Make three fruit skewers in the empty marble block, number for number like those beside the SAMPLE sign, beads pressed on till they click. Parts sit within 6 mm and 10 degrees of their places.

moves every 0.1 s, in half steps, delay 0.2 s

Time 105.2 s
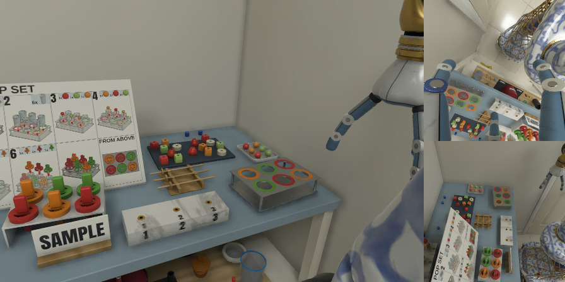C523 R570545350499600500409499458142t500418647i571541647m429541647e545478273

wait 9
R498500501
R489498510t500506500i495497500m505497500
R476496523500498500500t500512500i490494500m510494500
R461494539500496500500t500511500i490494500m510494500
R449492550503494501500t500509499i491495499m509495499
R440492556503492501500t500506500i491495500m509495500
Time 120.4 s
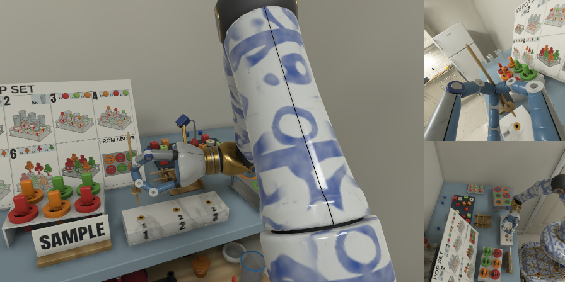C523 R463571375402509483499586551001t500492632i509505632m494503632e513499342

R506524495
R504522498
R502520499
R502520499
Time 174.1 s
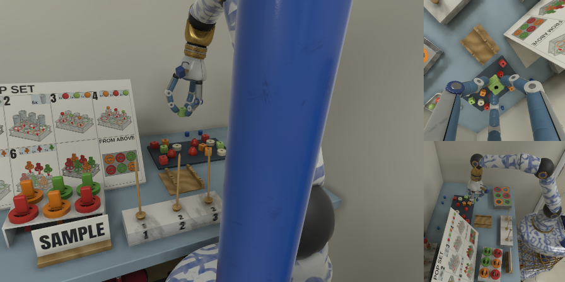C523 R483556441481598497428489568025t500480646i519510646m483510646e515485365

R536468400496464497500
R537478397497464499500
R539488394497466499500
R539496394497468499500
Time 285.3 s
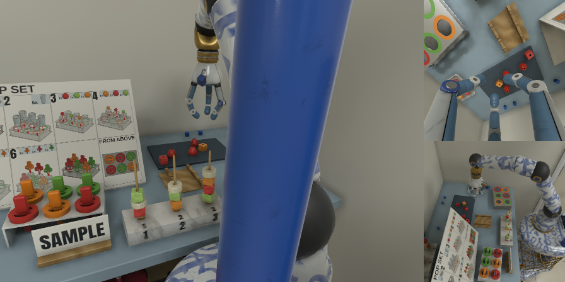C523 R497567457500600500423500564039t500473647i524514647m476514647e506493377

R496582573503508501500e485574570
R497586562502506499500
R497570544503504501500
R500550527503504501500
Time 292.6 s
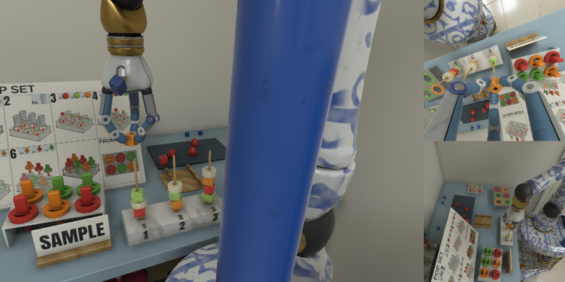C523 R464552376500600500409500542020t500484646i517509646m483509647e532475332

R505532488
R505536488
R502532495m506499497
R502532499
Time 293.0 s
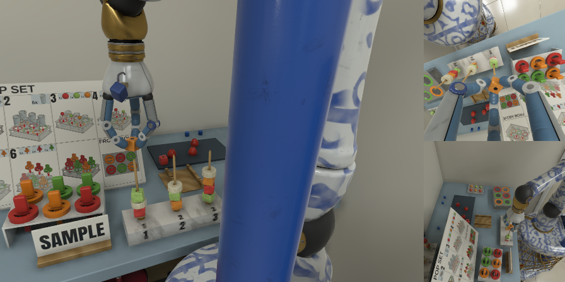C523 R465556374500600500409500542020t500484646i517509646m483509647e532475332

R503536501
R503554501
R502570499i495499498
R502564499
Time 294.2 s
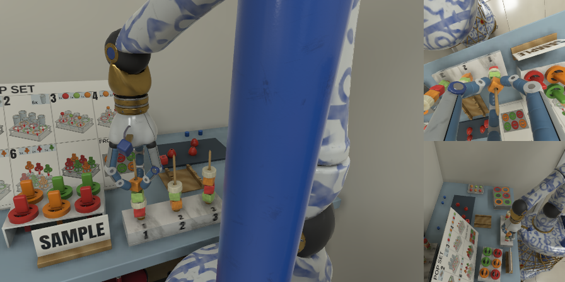C523 R466576374500600500409500542025t500483646i518511646m480510646e526476334

Ri506504500m494504500
Rt500494500i504502500
hold
hold
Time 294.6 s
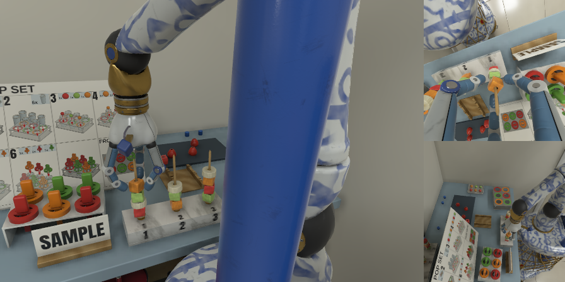C523 R466577374500600500409500542043t500471647i526515646m474515646e526476334

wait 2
R501476502
R501450502
R500426500
R501418502t500502500i498499500m502500500
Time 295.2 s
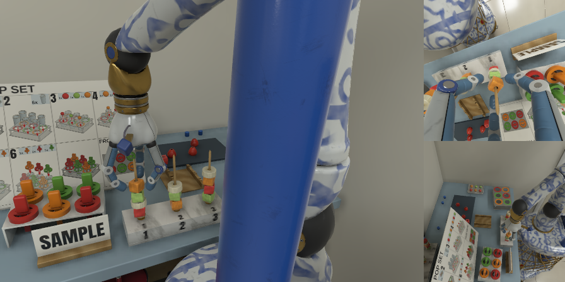C523 R466573374500600500409500542045t500470646i526515646m473515646e528475333

R501434511500496500500t500503499i496498499m503499499
R502456526500492500500t500511496i485492494m514492495
R500474560499486498500t500500501i499500500m500500501
R502486590499482498500t500507498i491495497m509495497
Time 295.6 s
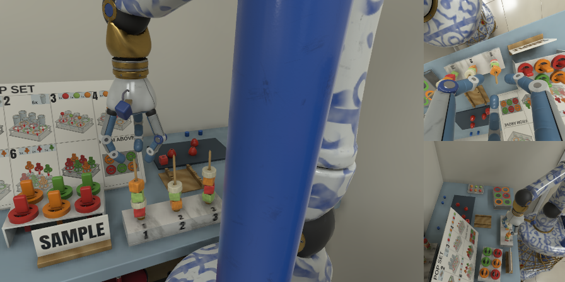C523 R466559375499600501408499540040t500472646i524513646m476514646e532475332

R501496606499478498500t500496502i506503503m495503503
R503502610500476500500i505503502
R504508612500474500500
R504514614502474499500
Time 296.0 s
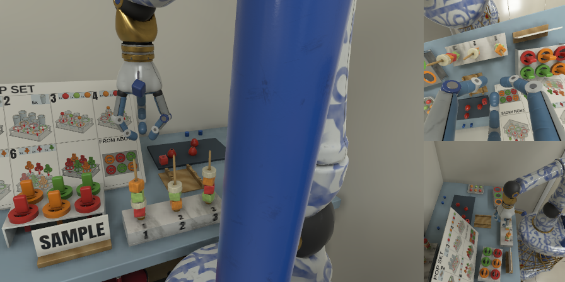C523 R466556394500600499404500527030t500476645i519511645m480511645e521476339

R502522613503474501500e434526557
R502532608503476501500
R502542604503478501500
R503552601503480501500
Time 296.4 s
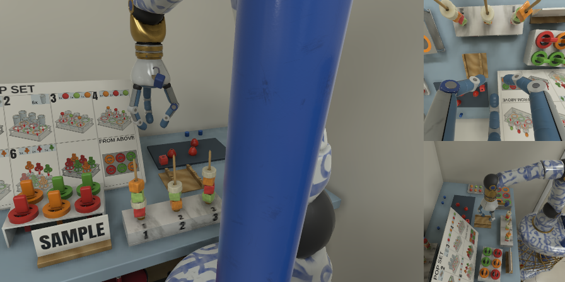C523 R466560417500600499400500508038t500473646i523514646m476514647e507482352

R501564593503484501500
R500576582503488501500
R501586571503492501500
R500590558503492501500
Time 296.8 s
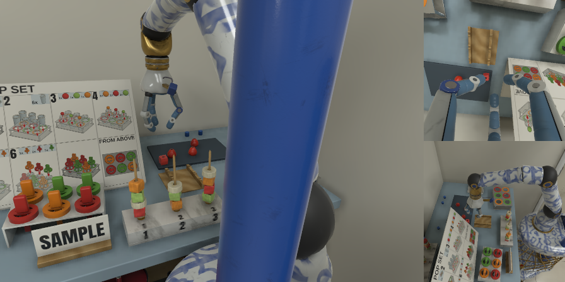C523 R466573439500600499400500494039t500473646i523514646m476514647e498491367

R500574540
R500552522
R500530509
R499514503
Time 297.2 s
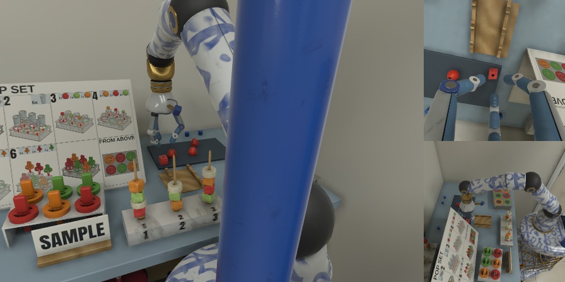C523 R466588448500600499400500491039t500473646i523514646m476514647e494500377

hold
R500500500500498500500
hold
hold
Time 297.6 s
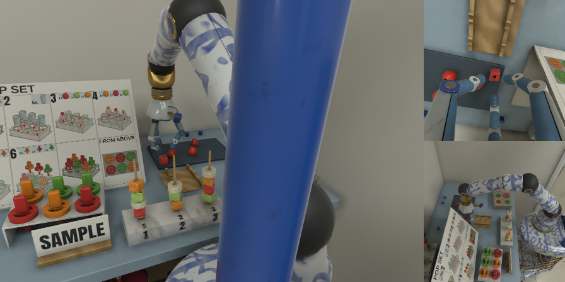C523 R466590449500600500400500491039t500473646i523514646m476514647e494500378

hold
R502514499
R501528497502502499500
R499538498
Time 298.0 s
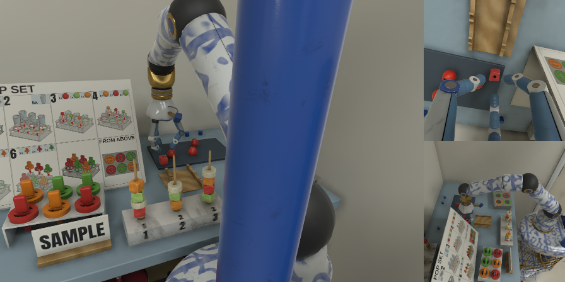C523 R466591449500600500400500490039t500473646i523514646m476514647e494500378

R500538500
R500534500
R500524500
R500510500
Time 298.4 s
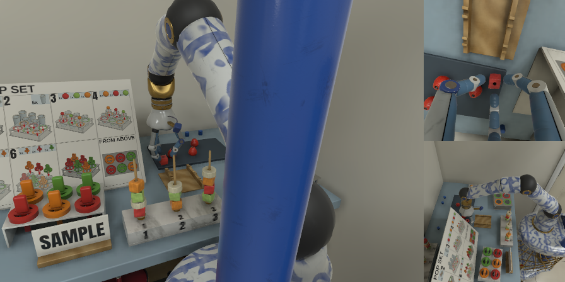C523 R466599449500600500400500491039t500473646i523514646m476514647e493503379

R500502500
R500500500
Rt500505500i496498500m505497499
R500500500
Rt500505500i496498500m505497500
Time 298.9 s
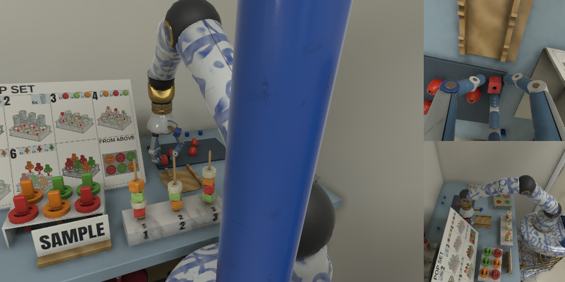C523 R466601449500600500400500491037t500474646i523513646m477513647e492503380

R500500500t500505500i496498500m504498500
Rt500504500i496498500m504498500
Rt500505500i496497500m504498500
Rt500499500i501500500m502499500
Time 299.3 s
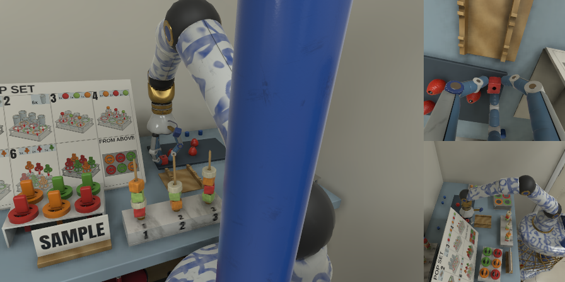C523 R466601449500600500400500491025t500480647i518511647m483510647e492503380

Rt500503498i496497498m504498498
hold
Rt500505499i495497498
Rt500504499m503498499
hold
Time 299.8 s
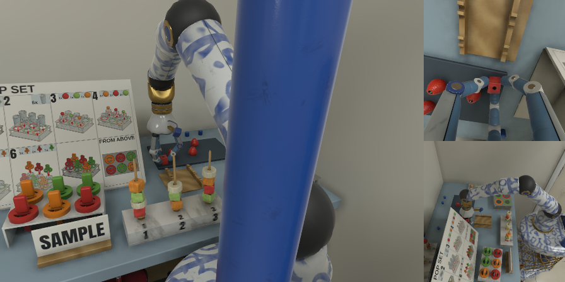C523 R466601449500600500400500491023t500481646i518511647m484509646e492503380

hold
R500476500i495496498e498494492
R500450500e502486486
R501420497
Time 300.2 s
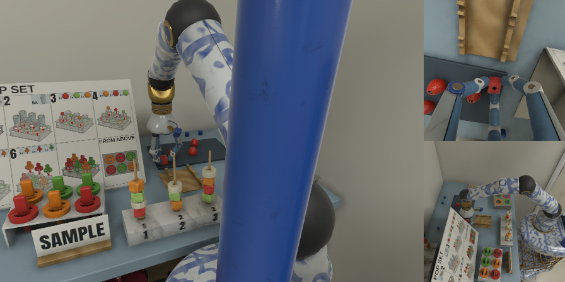C523 R466601449500600500400500491023t500481647i518511647m484509646e492503379

R502402495
R504390489
R506390479499502498500
R510396466497504499500
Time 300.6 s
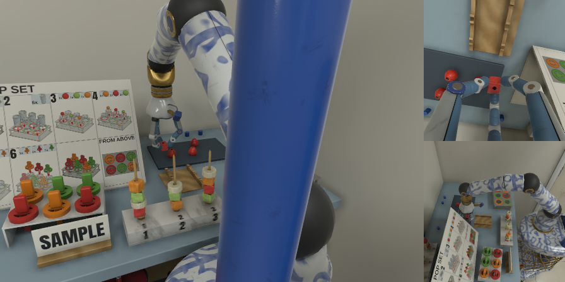C523 R466583448500600501400500491023t500481647i518511647m484509646e496497374

R512402452498504501500
R517414434498506501500
R519426420499508498500
R522444409499508498500
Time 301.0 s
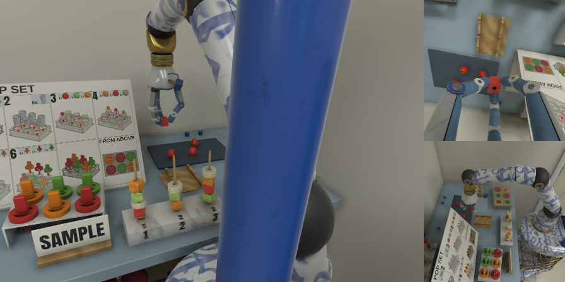C523 R469560438499600501400499494023t500481647i518511647m484509646e502488364

R524458399497508499500
R526472394497508499500
R525482392497508499500
R525490392497508499500
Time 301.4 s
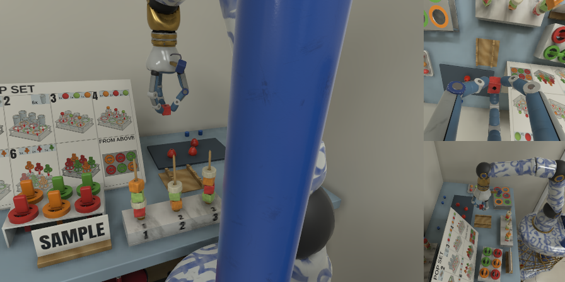C523 R473551421500600501400500499023t500481647i518511647m484509646e515479347

R525496392497508499500
R525506392497508499500
R523512397497506499500
R519514420497504499500
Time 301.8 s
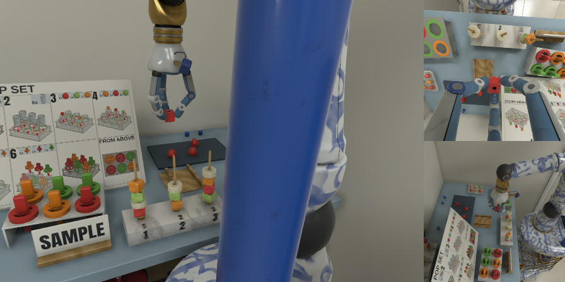C523 R479549399500600501400500505023t500481647i518511647m484509646e532476333

R513512445e544504481
R506510471
R502504486
R500502496
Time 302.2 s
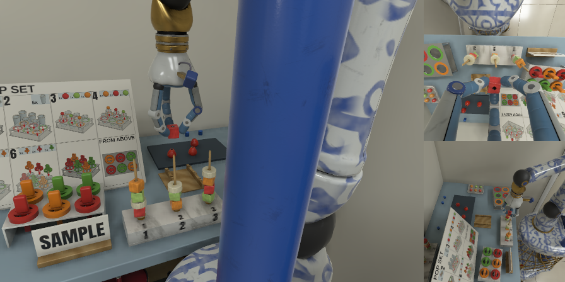C523 R483551383500600500400500507023t500481647i518511647m484509646e542476328

hold
hold
hold
hold
hold
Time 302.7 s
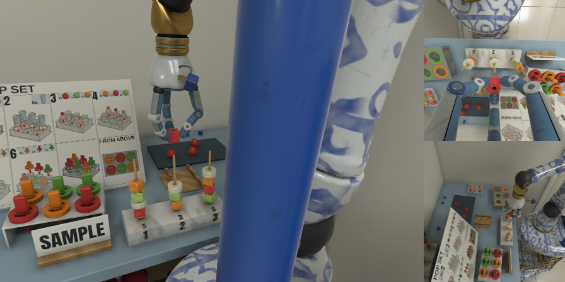C523 R483552382500600500400500507023t500481647i518511647m484509646e542476328

hold
R502516495
R503532492
R501538493
R499534498
R500532500
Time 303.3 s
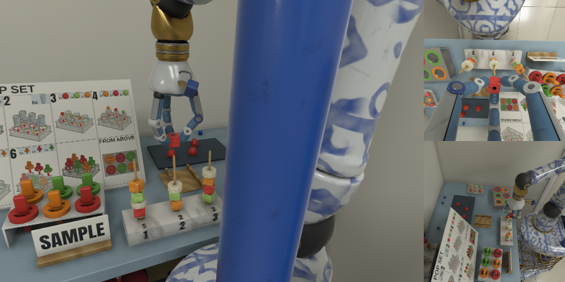C523 R483556381500600500400500507023t500481647i518511647m484509646e541476328

R503536501
R503554501
R501572502
R501566502
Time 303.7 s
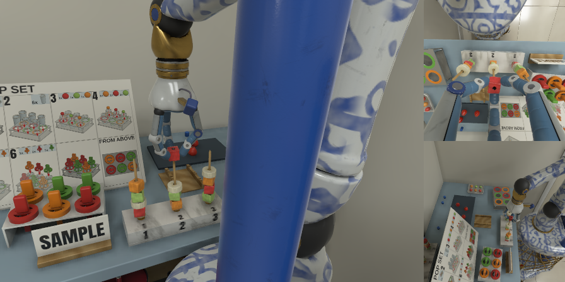C523 R483564381500600500400500507023t500481647i518511647m484509646e539476329

R501546502501500502500t500502499i497497499m502499499
R502524499t500501500i499499500m501500500
Rt500499500i501500500m499500500
Rt500499500i501501500m499501500
